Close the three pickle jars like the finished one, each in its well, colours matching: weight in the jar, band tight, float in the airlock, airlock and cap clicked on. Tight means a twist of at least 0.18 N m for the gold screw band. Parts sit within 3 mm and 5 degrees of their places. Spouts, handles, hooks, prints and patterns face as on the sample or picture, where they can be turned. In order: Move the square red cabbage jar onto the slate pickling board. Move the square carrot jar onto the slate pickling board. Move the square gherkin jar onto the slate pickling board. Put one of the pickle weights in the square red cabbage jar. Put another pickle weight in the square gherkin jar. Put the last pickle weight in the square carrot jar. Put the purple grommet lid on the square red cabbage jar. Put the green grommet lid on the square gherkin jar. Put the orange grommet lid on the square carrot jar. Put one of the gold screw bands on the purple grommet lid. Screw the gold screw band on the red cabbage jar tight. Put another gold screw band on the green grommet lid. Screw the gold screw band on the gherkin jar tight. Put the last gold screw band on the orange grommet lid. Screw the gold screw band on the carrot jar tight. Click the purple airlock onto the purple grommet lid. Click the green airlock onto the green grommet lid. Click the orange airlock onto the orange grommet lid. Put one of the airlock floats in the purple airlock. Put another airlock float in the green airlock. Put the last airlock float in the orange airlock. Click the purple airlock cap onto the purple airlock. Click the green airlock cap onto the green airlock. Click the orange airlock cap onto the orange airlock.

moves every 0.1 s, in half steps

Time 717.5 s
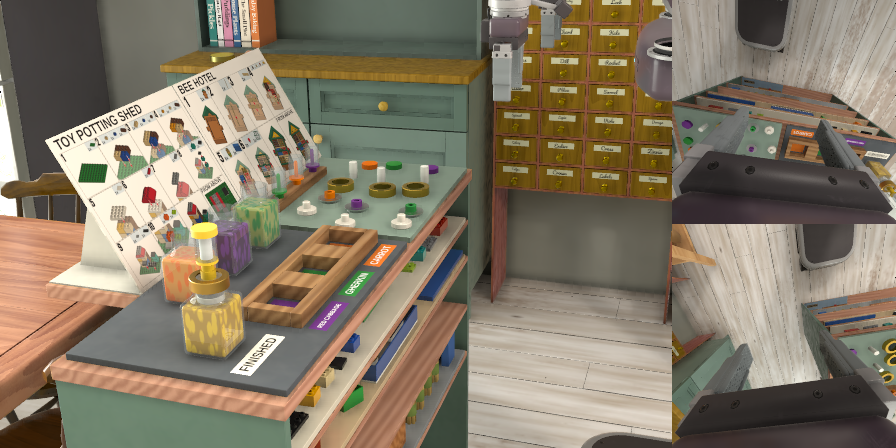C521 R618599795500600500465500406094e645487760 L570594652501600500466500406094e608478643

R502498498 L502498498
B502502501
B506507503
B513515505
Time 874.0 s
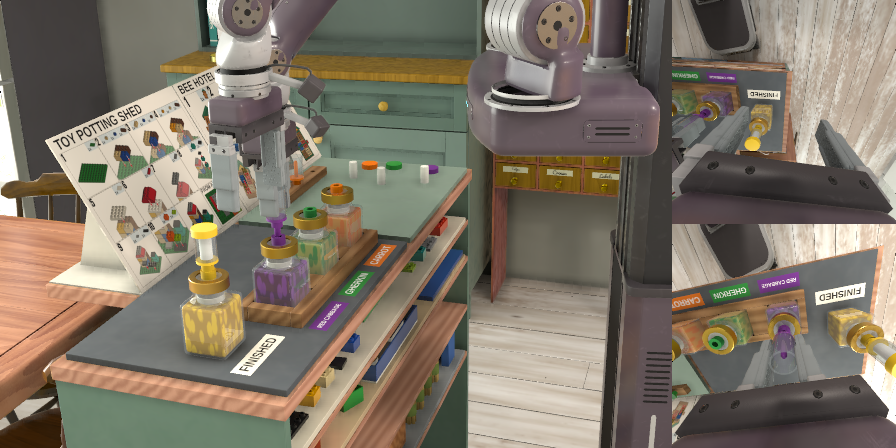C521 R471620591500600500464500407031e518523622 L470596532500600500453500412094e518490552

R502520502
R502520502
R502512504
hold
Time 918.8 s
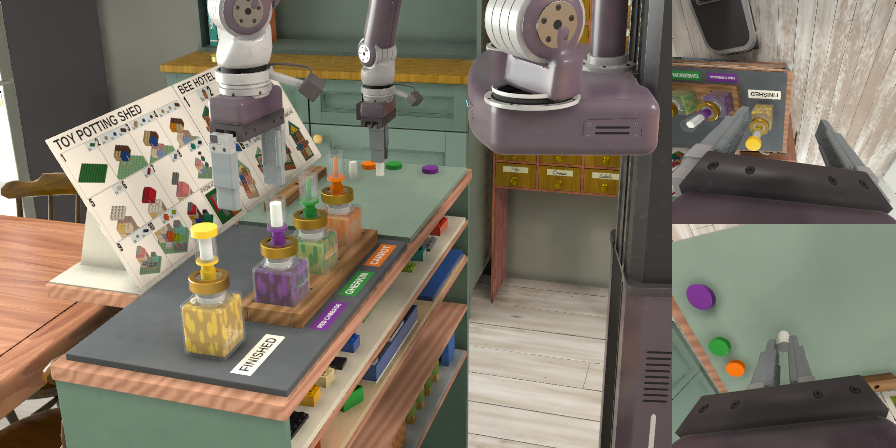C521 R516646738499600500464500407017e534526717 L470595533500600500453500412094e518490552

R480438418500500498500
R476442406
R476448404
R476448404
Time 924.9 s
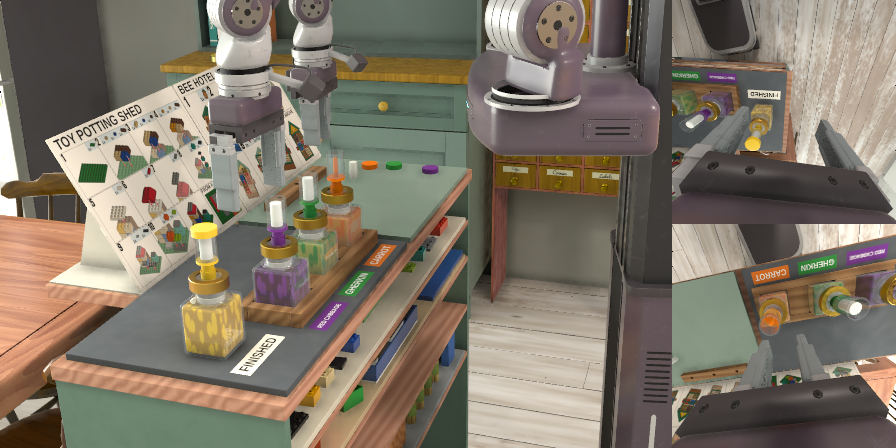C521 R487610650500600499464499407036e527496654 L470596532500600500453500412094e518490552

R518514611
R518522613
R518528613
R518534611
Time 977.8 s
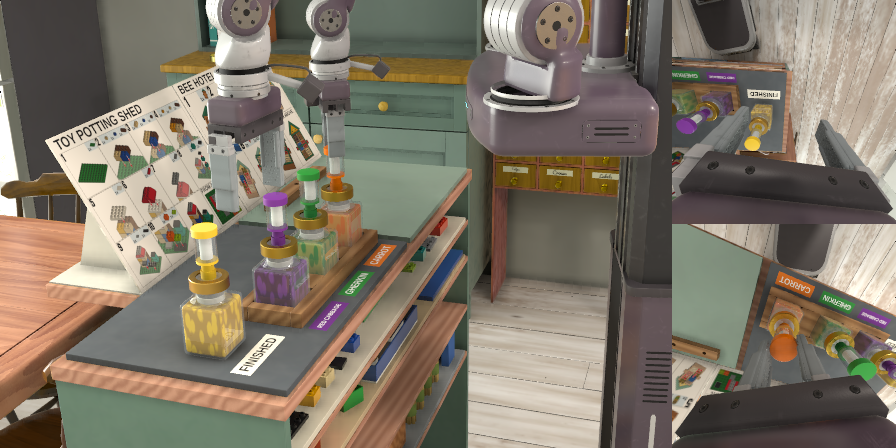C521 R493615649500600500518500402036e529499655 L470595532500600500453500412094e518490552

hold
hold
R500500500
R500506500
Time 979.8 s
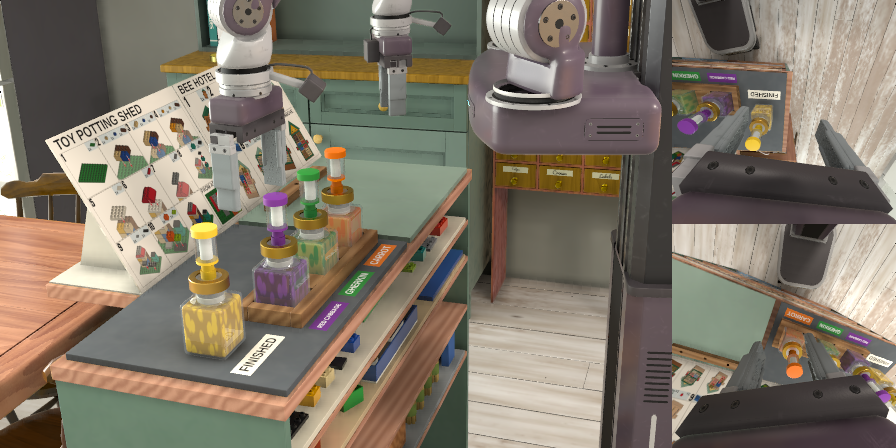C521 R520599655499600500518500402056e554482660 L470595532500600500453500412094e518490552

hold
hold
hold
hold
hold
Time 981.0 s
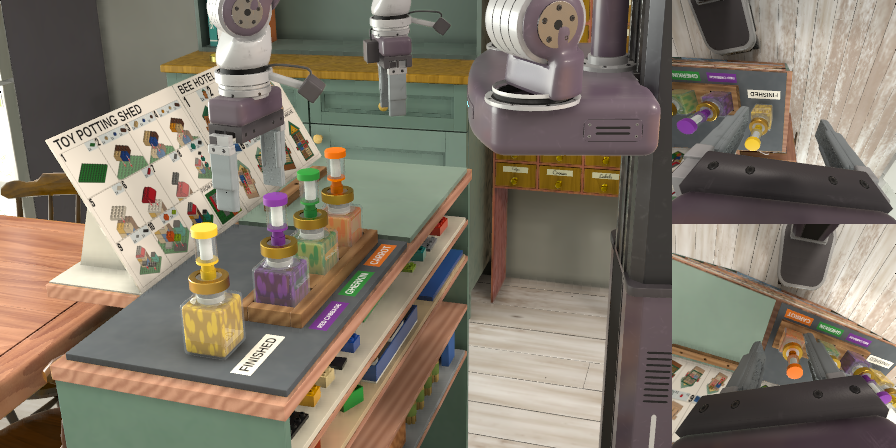C521 R520599655500600500518500402056e554482660 L470595532500600500453500412094e518490552

done
